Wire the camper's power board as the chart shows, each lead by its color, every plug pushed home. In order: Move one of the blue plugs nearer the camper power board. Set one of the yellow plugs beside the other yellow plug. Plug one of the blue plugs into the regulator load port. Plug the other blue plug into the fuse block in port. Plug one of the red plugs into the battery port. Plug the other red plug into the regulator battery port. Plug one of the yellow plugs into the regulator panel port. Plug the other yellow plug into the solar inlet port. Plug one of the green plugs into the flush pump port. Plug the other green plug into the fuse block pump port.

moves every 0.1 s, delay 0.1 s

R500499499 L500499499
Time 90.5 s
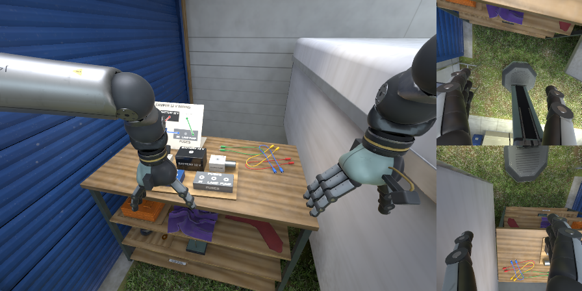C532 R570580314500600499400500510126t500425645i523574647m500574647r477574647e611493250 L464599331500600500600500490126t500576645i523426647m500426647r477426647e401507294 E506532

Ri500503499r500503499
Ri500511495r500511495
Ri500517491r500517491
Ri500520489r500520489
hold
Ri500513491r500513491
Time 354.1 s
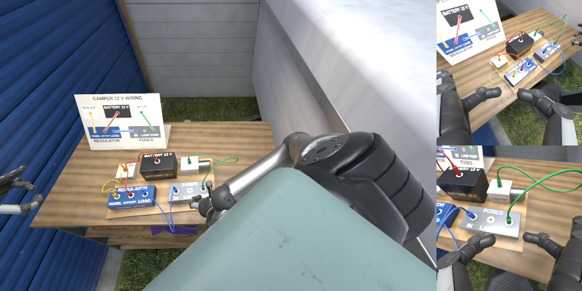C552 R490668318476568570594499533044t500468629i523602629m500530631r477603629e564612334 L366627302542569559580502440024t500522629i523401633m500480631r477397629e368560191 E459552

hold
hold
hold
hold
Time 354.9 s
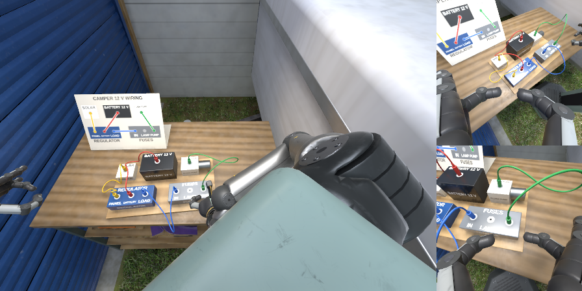C552 R490668318476567570594499533045t500468629i523602629m500530631r477603629e564612334 L366627302542569559580502440024t500522629i523401633m500480631r477397629e368560191 E459552

done
